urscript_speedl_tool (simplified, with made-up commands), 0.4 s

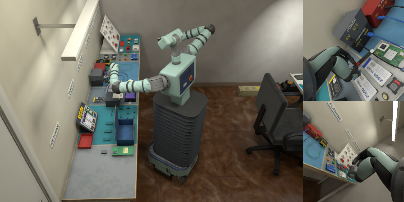R 78 1179 2149, -44 83 35, -78 -55 32, 0, tips 15 30 90, 15 49 92, 6 37 63. L -388 1385 1805, 8 100 0, 97 -8 -22, 2, tips 15 -27 91, 16 -45 91, 6 -38 53. Base. Camera 1450, 0 66 75, 100 0 0

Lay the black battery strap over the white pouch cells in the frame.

right: speedl(in_tool([-0.001, 0.000, 0.000, 0.00, 0.00, 0.00]), a=5)
right: rq_move(255)
right: set_thumb([0.000, 0.000, 0.000])
right: set_index([0.000, 0.000, 0.000])
right: set_middle([0.000, 0.000, 0.000])
left: speedl(in_tool([0.020, -0.020, 0.102, 0.00, 0.03, -0.40]), a=5)
left: rq_move(255)
left: set_thumb([0.000, 0.000, 0.000])
left: set_index([0.000, 0.000, 0.000])
left: set_middle([0.000, 0.000, 0.000])
set_base([0.000, 0.000, 0.000])
